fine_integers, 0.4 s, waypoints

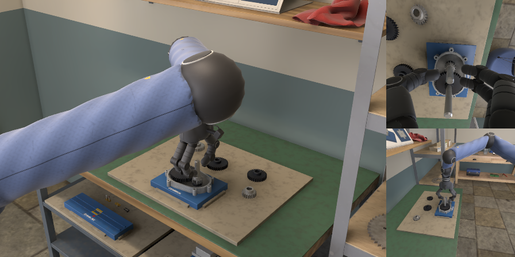R 738 -498 943, 0 1 -100, -95 30 0, 42, tips 0 -34 158, 15 31 160, -15 31 160. Base. Camera -302 -960 1659, 81 37 -45, 41 -91 -1
73809,-49835,94324,-18536,25254,130,4191,0,-3366,15816,1517,3064,16000,-1517,3087,16033,0,0,0

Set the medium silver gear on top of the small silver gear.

74612,-52372,97565,-18547,25274,143,4213,0,-3266,15816,1517,3166,15991,-1517,3189,16024,-1,-3,-2
